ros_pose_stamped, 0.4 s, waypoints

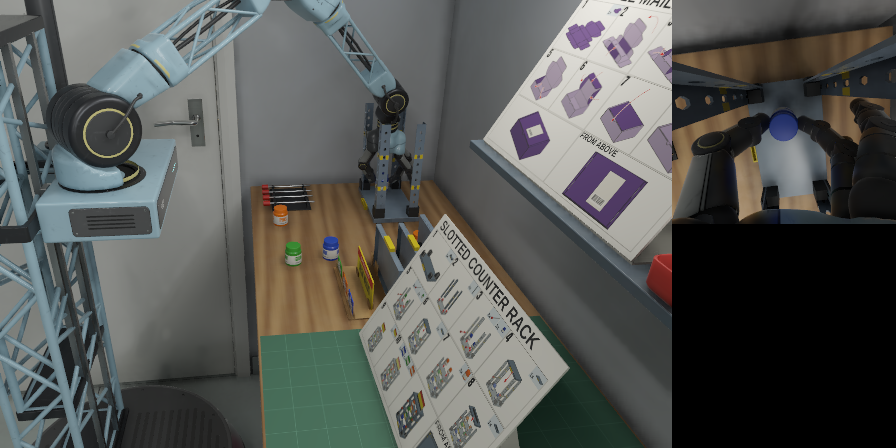R 743 462 872, 5 27 -96, 98 -17 0, 34, tips 0 -30 176, 30 95 176, 0 27 178, -30 94 177. Base. Camera 349 -1068 1509, 15 88 -45, 99 -15 3
pose: {position: {x: 0.7426, y: 0.4623, z: 0.8724}, orientation: {x: -0.758, y: -0.637, z: -0.106, w: 0.086}}
gripper: {position: 0.0337}
thumb: {thumb_x: 0.0000, thumb_y: -0.0305, thumb_z: 0.1756}
index: {index_x: 0.0303, index_y: 0.0946, index_z: 0.1761}
middle: {middle_x: 0.0000, middle_y: 0.0265, middle_z: 0.1780}
ring: {ring_x: -0.0303, ring_y: 0.0944, ring_z: 0.1766}
base: {forward: 0.0000, left: 0.0000, turn_left: 0.000}

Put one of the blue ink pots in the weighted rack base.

pose: {position: {x: 0.7428, y: 0.4626, z: 0.8661}, orientation: {x: -0.758, y: -0.637, z: -0.107, w: 0.086}}
gripper: {position: 0.0192}
thumb: {thumb_x: 0.0000, thumb_y: -0.0169, thumb_z: 0.1716}
index: {index_x: 0.0303, index_y: 0.0945, index_z: 0.1761}
middle: {middle_x: 0.0000, middle_y: 0.0053, middle_z: 0.1706}
ring: {ring_x: -0.0303, ring_y: 0.0942, ring_z: 0.1767}
base: {forward: 0.0002, left: 0.0000, turn_left: 0.000}
